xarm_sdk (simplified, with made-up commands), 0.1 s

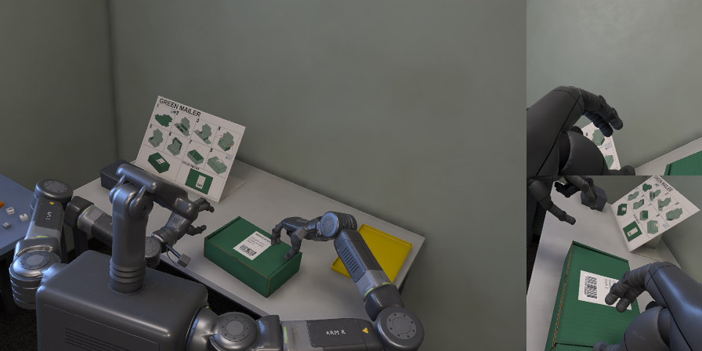R 489 -216 164, 0 27 -96, 63 75 21, 42, tips 15 18 125, 24 75 126, 6 75 125, -10 40 66, -21 39 59. L 526 32 164, 83 -29 -47, -47 7 -88, 42, tips 15 -18 124, 23 -75 125, 7 -75 125, -10 -40 66, -21 -39 59. Base. Camera -530 -384 1016, 83 20 -52, 30 -95 10
right.set_servo_cartesian([488.8, -215.5, 164.1, 167.7, -9.8, 142.0])
right.set_gripper_position(371)
right.move_thumb(15.1, 18.5, 124.5)
right.move_index(24.1, 75.4, 125.6)
right.move_middle(6.0, 75.3, 125.2)
right.move_ring(-9.7, 40.4, 65.8)
right.move_little(-21.3, 39.1, 59.3)
left.set_servo_cartesian([525.6, 32.2, 164.4, -118.2, -4.4, -106.8])
left.set_gripper_position(370)
left.move_thumb(15.0, -18.5, 124.2)
left.move_index(23.4, -75.5, 125.5)
left.move_middle(6.6, -75.0, 125.2)
left.move_ring(-9.5, -39.7, 65.6)
left.move_little(-21.4, -39.0, 59.4)
base.move(0.0, 0.0, 0.0)

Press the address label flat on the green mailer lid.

finish()
